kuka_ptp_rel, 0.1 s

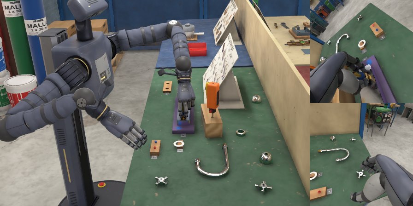R joints 128 113 -109 125 84 -65 48, 409 -425 173, 20 46 -86, 92 -40 0, 70, tips 15 4 125, 21 89 125, 4 89 125, -13 89 121, -27 90 109. L joints 99 27 -108 102 96 -38 -2, 492 -26 65, 1 1 -100, -27 96 1, 13, tips 18 -32 123, 24 -59 124, 2 -60 125, -10 -41 58, -21 -40 52. Torso joints 657. Base. Camera 825 -1475 838, -27 86 -43, 96 28 -6

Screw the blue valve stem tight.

R: PTP_REL {A1 0.05, A2 -0.02, A3 0.12, A4 -0.06, A5 0.12, A6 -0.12, A7 -0.04}
R: GRIP(70.3)
L: PTP_REL {A1 -4.20, A2 -0.72, A3 5.66, A4 -3.57, A5 3.67, A6 -6.47, A7 -11.70}
L: GRIP(0.0)
L: SET_ring({ring_x -0.4, ring_y -0.8, ring_z -1.4})
L: SET_little({little_x -0.3, little_y -0.9, little_z -1.0})
SET_torso({t1 -0.9})
